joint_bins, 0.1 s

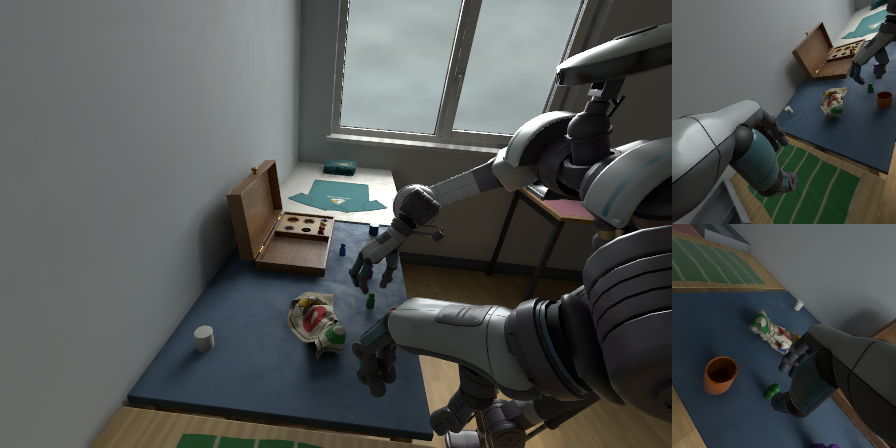R joints 69 38 -61 135 29 -89 52, 536 -1 863, 0 1 -100, 91 42 1, 40, tips 21 28 154, 30 88 155, 6 88 155. L joints 72 108 -46 120 119 -45 -27, 535 491 1081, 7 -5 -100, -82 57 -8, 50, tips 21 -23 153, 30 -93 154, 6 -93 154. Torso joints 428. Base. Camera 626 728 1401, 4 -90 -44, -99 -8 7

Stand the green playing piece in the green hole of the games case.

125 128 126 126 124 132 127 85 128 128 128 128 128 128 128 128 128 128 128 128 128 128 128 128 106 128 128 128 128 128 128 128 128 128 128 128 128 128
